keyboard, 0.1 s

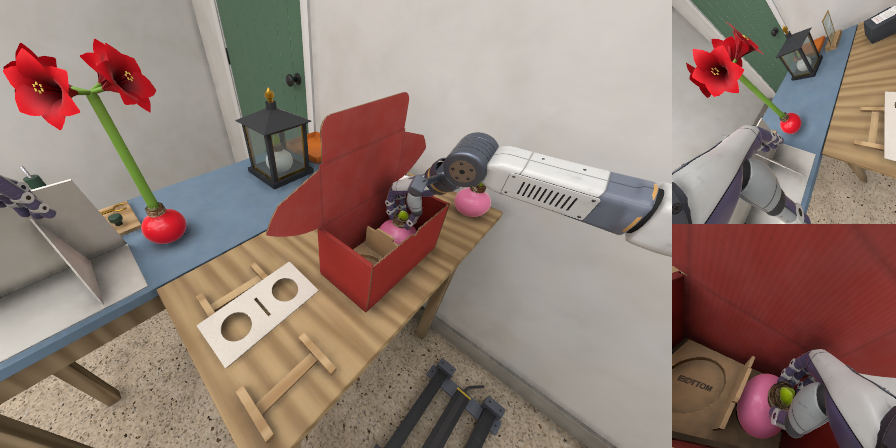R 156 394 488, -1 100 1, -55 -1 83, 30, tips 16 23 124, 21 68 125, 4 69 126, -12 62 122, -27 63 110. L -434 234 251, 0 100 0, 6 0 -100, 96, tips 15 12 123, 21 -106 124, 4 -106 125, -13 -107 122, -28 -104 102. Base. Head -4 40. Camera 1296, 0 64 77, 100 0 0

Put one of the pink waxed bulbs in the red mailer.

R> z2 thumb -1 -2 0 index 0 2 -1 middle 0 3 0 ring 0 1 0 little 0 2 0
